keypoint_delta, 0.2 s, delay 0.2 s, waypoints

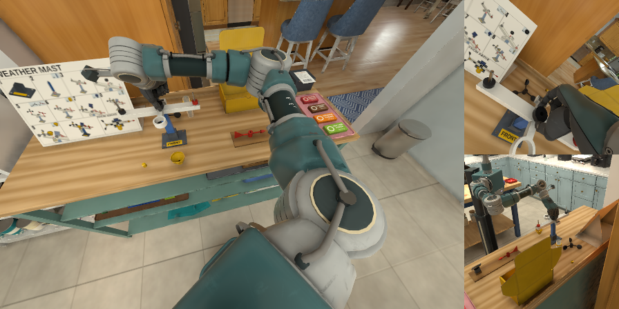R -268 364 461, -2 100 1, -22 -1 98, 12, tips 10 29 124, 19 68 126, 7 45 63, -10 43 56, -22 41 51. Base. Head -44 56. Camera 557, 0 83 56, 100 0 0

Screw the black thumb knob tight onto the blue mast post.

R500500500500499495499499504t500499500i500501500m500500500r500500500l501499501 B500500500 E501500
